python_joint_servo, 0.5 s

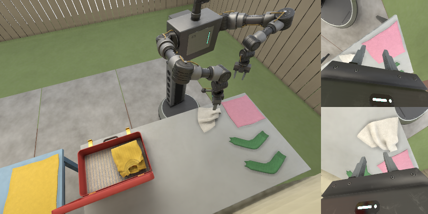R joints 103 20 -108 102 -70 6 118, 520 -128 235, 7 6 -100, -81 58 -2, 50. L joints 111 30 -118 135 -67 -6 135, 410 214 235, 13 0 -99, 82 56 11, 50. Torso joints 800. Base. Camera 909 -744 1146, -51 26 -82, 49 87 -3
right.servo_j([1.791, 0.341, -1.889, 1.787, -1.220, 0.099, 2.062])
right.gripper.move(0.050)
left.servo_j([1.935, 0.526, -2.059, 2.360, -1.165, -0.106, 2.358])
left.gripper.move(0.050)
torso.move(0.800)
base.move(0.000, 0.000, 0.000)

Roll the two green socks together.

right.servo_j([1.789, 0.339, -1.891, 1.780, -1.219, 0.102, 2.056])
left.servo_j([1.934, 0.527, -2.059, 2.354, -1.164, -0.103, 2.351])
base.move(0.122, 0.000, 0.001)
